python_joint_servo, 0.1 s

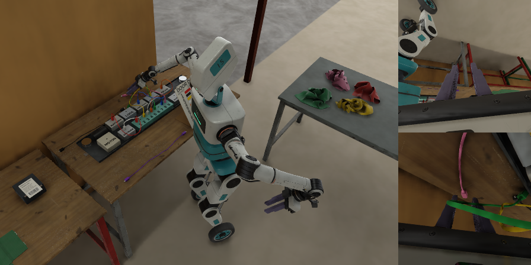R joints 67 105 -98 89 -91 16 10, 405 -711 49, 66 -25 -71, 36 93 0, 35. L joints 149 53 52 96 55 109 -7, -2 555 225, 50 -30 -81, 52 85 0, 31. Torso joints 376. Base. Camera 623 1131 1496, -28 -64 -72, -93 35 5
right.servo_j([1.173, 1.834, -1.706, 1.561, -1.596, 0.274, 0.181])
right.gripper.move(0.035)
left.servo_j([2.608, 0.930, 0.913, 1.672, 0.961, 1.901, -0.130])
left.gripper.move(0.031)
torso.move(0.376)
base.move(0.000, 0.000, 0.000)

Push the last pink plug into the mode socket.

right.servo_j([1.174, 1.789, -1.715, 1.507, -1.558, 0.268, 0.149])
left.servo_j([2.606, 0.927, 0.914, 1.675, 0.960, 1.900, -0.130])
